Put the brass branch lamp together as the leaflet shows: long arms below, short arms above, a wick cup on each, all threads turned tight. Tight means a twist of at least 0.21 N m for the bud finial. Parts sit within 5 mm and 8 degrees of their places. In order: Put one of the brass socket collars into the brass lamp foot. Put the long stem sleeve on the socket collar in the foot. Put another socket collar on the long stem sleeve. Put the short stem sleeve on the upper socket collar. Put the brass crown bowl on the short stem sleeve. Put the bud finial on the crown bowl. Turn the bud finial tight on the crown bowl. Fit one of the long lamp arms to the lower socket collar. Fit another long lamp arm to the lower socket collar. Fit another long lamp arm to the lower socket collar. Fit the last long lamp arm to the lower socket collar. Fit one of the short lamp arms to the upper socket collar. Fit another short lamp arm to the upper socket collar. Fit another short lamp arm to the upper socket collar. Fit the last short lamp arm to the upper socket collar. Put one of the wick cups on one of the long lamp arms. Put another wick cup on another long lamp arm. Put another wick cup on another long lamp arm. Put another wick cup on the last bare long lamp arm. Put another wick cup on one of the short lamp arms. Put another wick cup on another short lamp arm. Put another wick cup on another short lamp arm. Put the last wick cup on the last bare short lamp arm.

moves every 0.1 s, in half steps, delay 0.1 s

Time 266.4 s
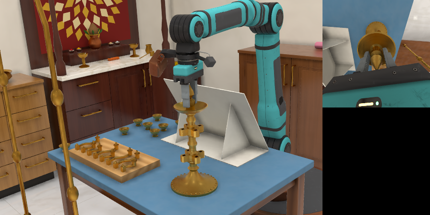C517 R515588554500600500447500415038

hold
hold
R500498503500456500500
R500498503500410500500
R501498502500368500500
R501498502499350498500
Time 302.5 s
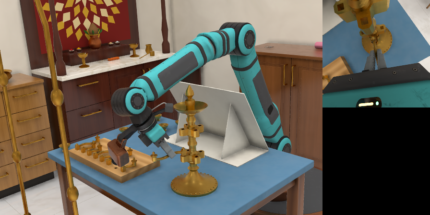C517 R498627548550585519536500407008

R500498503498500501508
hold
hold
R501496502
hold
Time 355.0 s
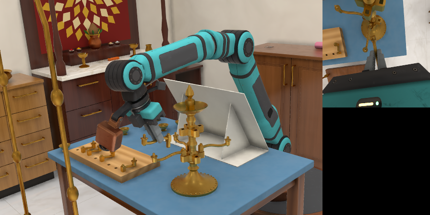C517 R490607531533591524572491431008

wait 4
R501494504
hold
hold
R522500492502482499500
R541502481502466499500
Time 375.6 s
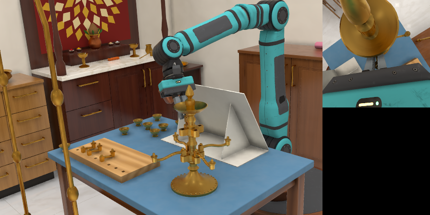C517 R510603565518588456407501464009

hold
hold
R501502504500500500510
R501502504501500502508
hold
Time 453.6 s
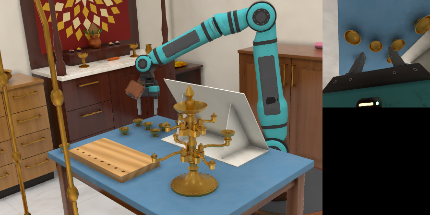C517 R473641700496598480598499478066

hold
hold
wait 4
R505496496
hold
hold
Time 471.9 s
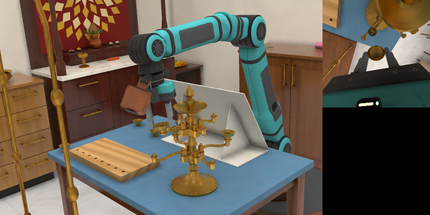C517 R494598531511599497597488480047

R632554446506494513500
R633562466507494515500
R622562483507494515500
R605560498506494513500
R579544507506494510500
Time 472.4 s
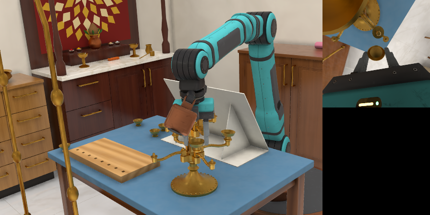C517 R516608522503600502599497483047

R555532509504496507500
R532518507
hold
hold
hold
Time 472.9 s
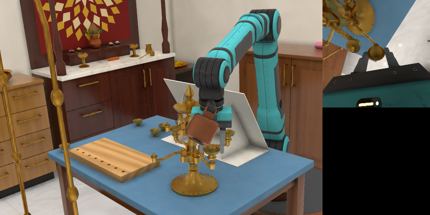C517 R527615523498600505599503486047

R501496502
hold
hold
hold
hold
R501496504
R500496506
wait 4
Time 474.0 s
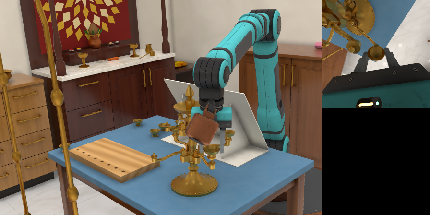C517 R527615523498600505599503486047

R501504502
R501510502
R501516502
R501518502
R500516503
R500514503
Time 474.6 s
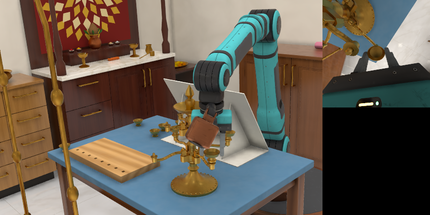C517 R527617523498600505599503486047

hold
hold
hold
R503500503500500500510
hold
hold
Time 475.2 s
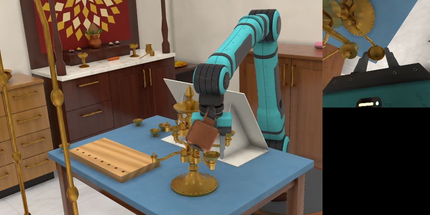C517 R527619523498600505599503486047

R501496502
hold
hold
R498470501
R494442500
R479412500501498502500
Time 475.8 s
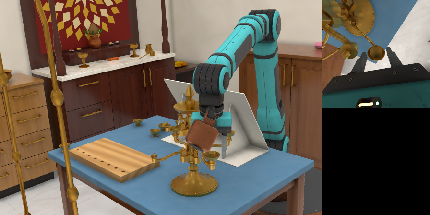C517 R526618523498600505599503486057

R460398502504496505509
R437386509506494508500
R419380521508494509500
R409378541508494509500
R405386562508494506500
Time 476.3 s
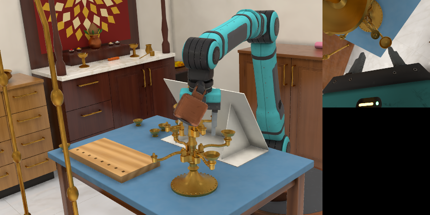C517 R517599524495600507599506489066

R408400586508496506500
R412416606507496505500
R419434624507498505500
R423450635
R431464645506500500500
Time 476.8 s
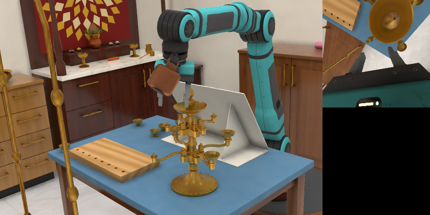C517 R500582541491599511599510492066

R438476649506502500500
R444486654
R450494655503504500500
R454504656
R457510657503504497500
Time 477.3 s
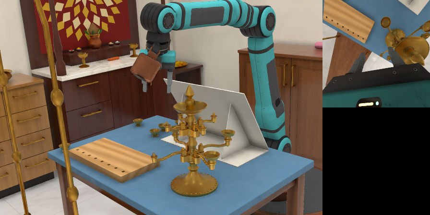C517 R488578569492599514599510491066

R461514658503504497500
R464518659503504497500
R467522659503504497500
R467526659502504496500
R468528658502506496500
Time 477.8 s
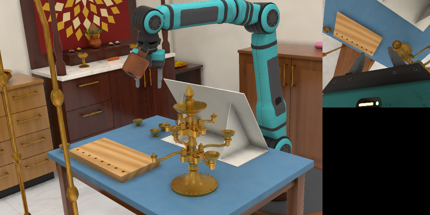C517 R481582598494599515599508488066

R468532658
R470536656502506499500
R470538656502504499500
R470542654503504497500
R470546654502504496500
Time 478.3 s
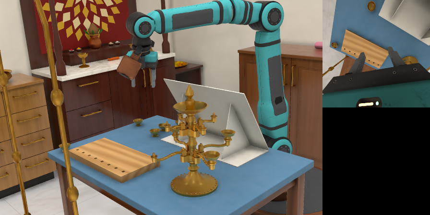C517 R475589628497599516599506485066

R471552652502504496500
R470556651503506497500
R473560648
R473564645503504497500
R475570644503504497500
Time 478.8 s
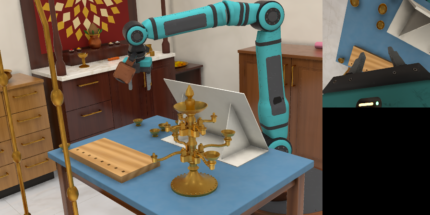C517 R470597653499599517598504483066

R474574643503504497500
R474580640503504497500
R476584636503504497500
R477592632
R479598627503502497500
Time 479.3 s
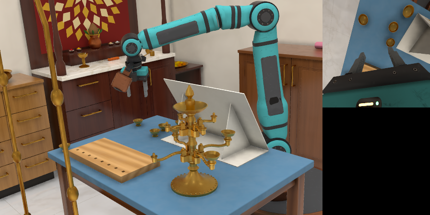C517 R464613683502598518598501480066

R480604622504502499500
R482606615504502499500
R484602599504502499500
R489592583
R492572559
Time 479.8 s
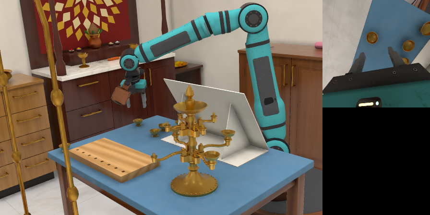C517 R461631703504598519598500479066

R495550541
R498528523
hold
hold
hold
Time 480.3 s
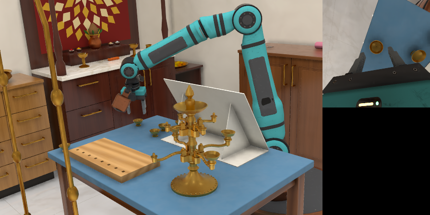C517 R460641711504598520598500478066

hold
hold
hold
R502498496
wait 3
R503496497
hold
hold
R503518503
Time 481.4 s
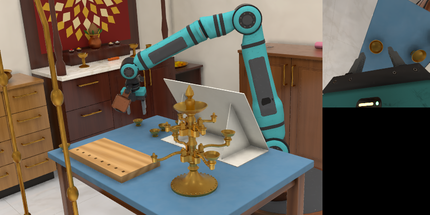C517 R460641711504598520598500478066

R504540507
R505554512
R505554512
R505542509
R504530505
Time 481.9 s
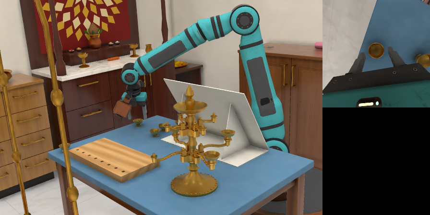C517 R460649713504598520598500478066

R503516503
hold
hold
hold
R502498499502500499460
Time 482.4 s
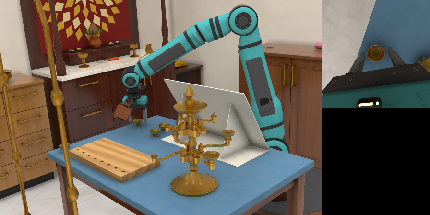C517 R460652713504598520598500478066

R502498499502500499460
R502498499500500500460
R502498499500500500490
R502498499500500500490
R502498499500500500490
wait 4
R503474495
R504452483500502500500
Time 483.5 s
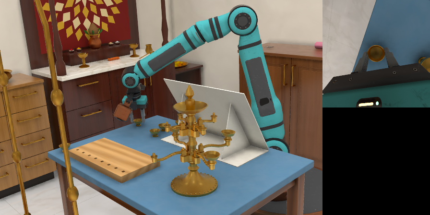C517 R460652713505598520598500478046

R508440457
R512442424501504502500
R515450393503504500500
R518456370503506500500
R521458357
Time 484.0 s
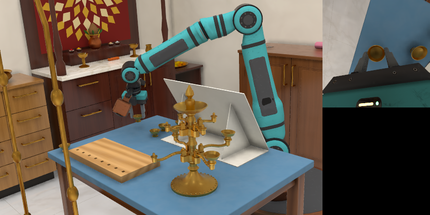C517 R461644704505598521597500477046

R523458350502506499500
R523458347
R522458346500504500500
R522460346500504500500
R522460346500504500500
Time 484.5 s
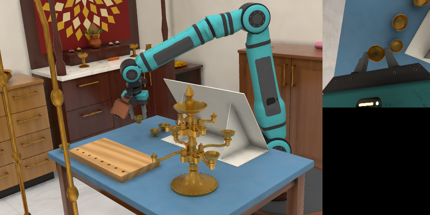C517 R464637677506597522597500474046

R522460346500504500500
R522462346500504500500
R522462346
R522464346
R522464346
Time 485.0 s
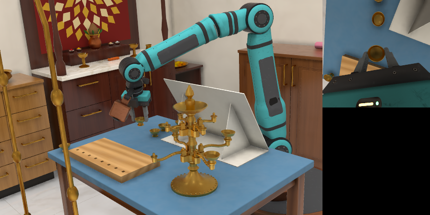C517 R468630648506597523596501471046

R520466344
R522466343
R522468343
R523468344
R523470344499502498500
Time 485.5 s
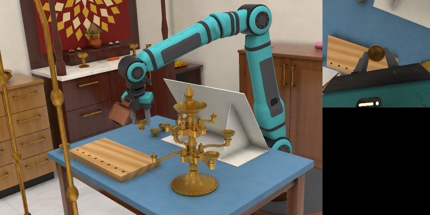C517 R471623619506597523596501471046

R523472344
R523472344
R523476344499504498500
R526476345
R526480345497506497500
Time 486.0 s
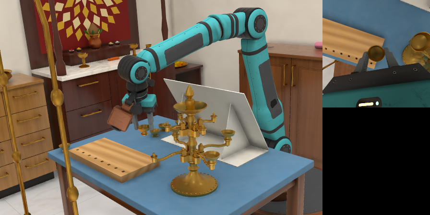C517 R475619592506597523596501471046

R529480345497506497500
R529484345498508494500
R530486349498510494500
R529490363498510494500
R527492383499510496500
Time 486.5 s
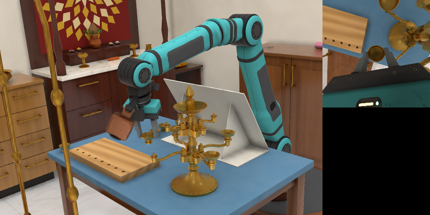C517 R480615560509597522594499466046

R522494411499508496500
R517496439
R510498465499504498500
hold
hold
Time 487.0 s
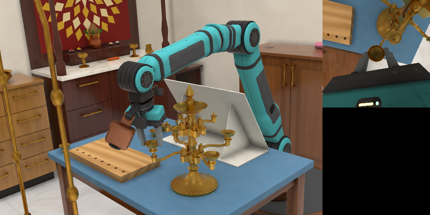C517 R484614542513597521592496462046

hold
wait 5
R500496506
hold
hold
R501496504
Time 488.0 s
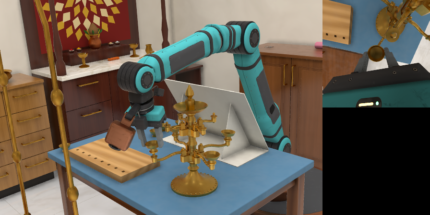C517 R484615542513597521592496461046

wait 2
R501502504
R501510504
R501516504
R503518503
R503516503497500500500
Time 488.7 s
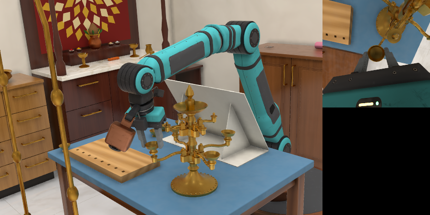C517 R484616542513597521592496461046

R503512503
R501508502
hold
R501500502
hold
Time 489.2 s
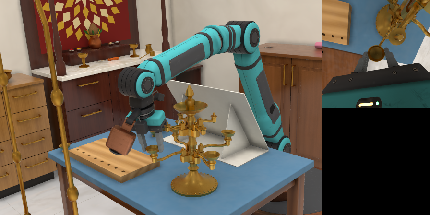C517 R484619542513597520592496461046

hold
R503498503500500500511
hold
hold
hold
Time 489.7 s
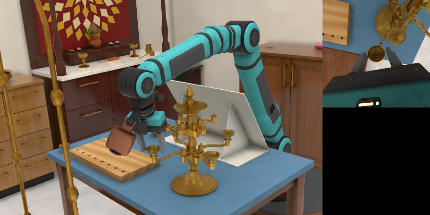C517 R484619542513597520592496461057

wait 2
R497474497
R492452496
R477444507
R460452524496502501510
R436472554493502501500
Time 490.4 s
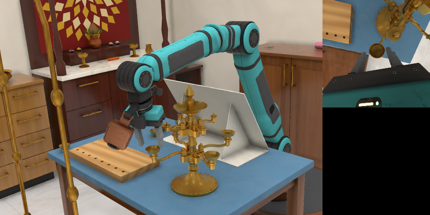C517 R482613542513597520592496461057

R415486579490502501500
R401500597490502501500
R394510607488502502500
R394518610490502503500
R394522613491502505500
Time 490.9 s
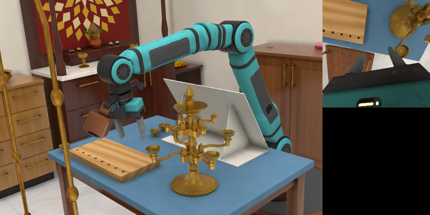C517 R468612555513598515591494460067

R395526615494502505500
R395530615494504505500
R395536615494504505500
R398538615494504505500
R399540616495502507500
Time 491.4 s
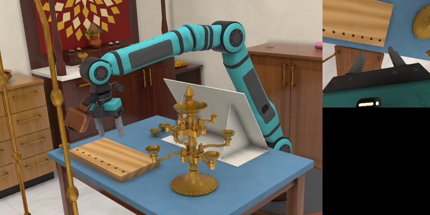C517 R446618578511599509591494458067

R401540615495502507500
R399540616495502507500
R399540616497502505500
R399540616497504505500
R401538618498504507500
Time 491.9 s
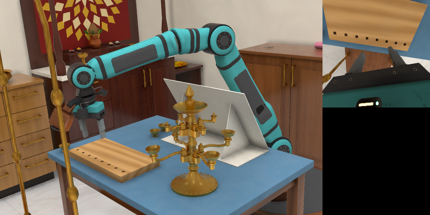C517 R427626600508600505590495457067

R401536618496504508500
R401536618
R401534618495502507500
R402534617497502505500
R402534617497502505500
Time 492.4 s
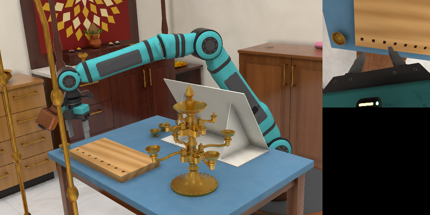C517 R408634622504600502589497455067

R404530612498502507500
R412528603498502507500
R424522590
R445516568498502504500
R462512548
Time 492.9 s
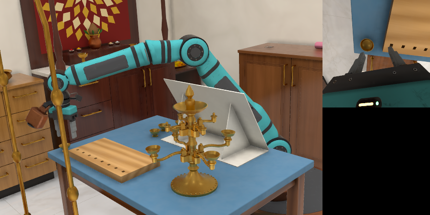C517 R391639642501600500589499454067

R478506527
R490500513
hold
hold
hold
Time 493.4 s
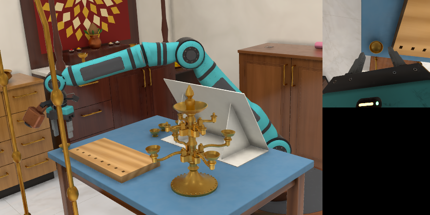C517 R387641647500600500589500454067

hold
hold
hold
hold
R505498496
R503498495
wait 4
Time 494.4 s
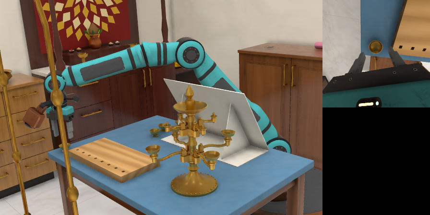C517 R387641646500600500589500454067

R502518499
R502538499
R502554499
R502556499
R502544499
R502532499
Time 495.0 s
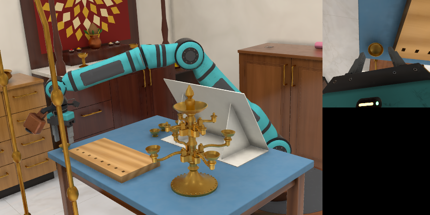C517 R387648646500600500589500454067

hold
hold
hold
R503498500500500500460
R503498500500500500460
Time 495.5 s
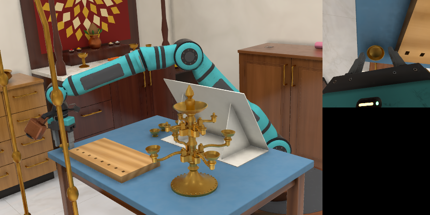C517 R387652646500600500589500454067

R503498500500500500460
R503496500500500500460
R502496499500500500490
R502496499500500500490
R502496499501500502490
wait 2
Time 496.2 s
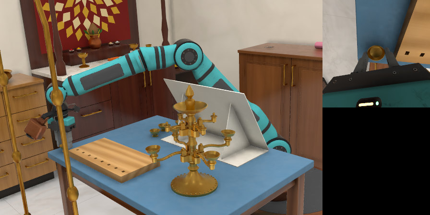C517 R387652646500600500589500454047

hold
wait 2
R506474498
R512450493
R528432477500502500500
R546428458499504498500
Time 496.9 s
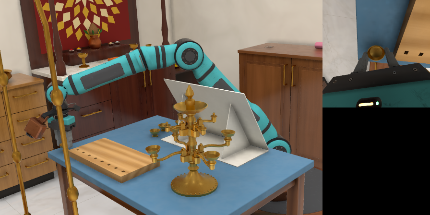C517 R387650646500600500589500454047

R569430439500506497500
R586426425500506497500
R598426415500506497500
R604426409500506497500
R606430408500506497500
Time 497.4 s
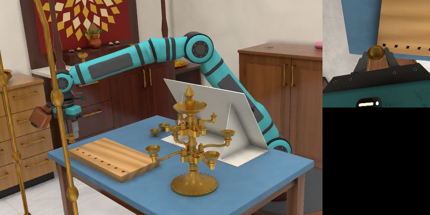C517 R397638637501600501587500451047

R606432408500506497500
R607434407500506497500
R609436408
R610438407502504499500
R612440406502504499500
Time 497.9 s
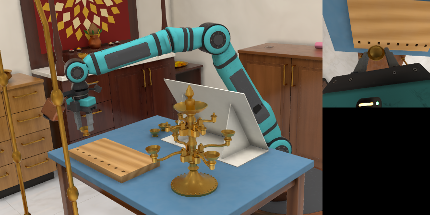C517 R418625617502600501585499447047

R612442406
R612446406500504497500
R610446407499504498500
R612448406500504497500
R612448406500504497500
